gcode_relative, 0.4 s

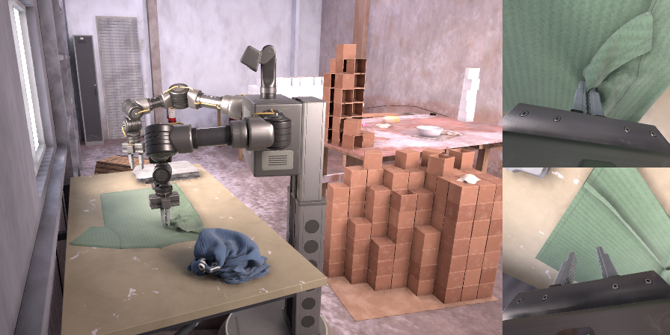R 628 -370 951, -4 0 -100, -92 38 4, 39. L 470 47 826, 0 0 -100, -97 -25 0, 4. Base. Camera 331 1533 1467, -13 -95 -27, -99 14 0

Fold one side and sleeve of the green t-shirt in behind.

T2 G91 G1 X8.2 Y1.8 Z17.9 A-0.5 B-0.1 C0.5 S0.0
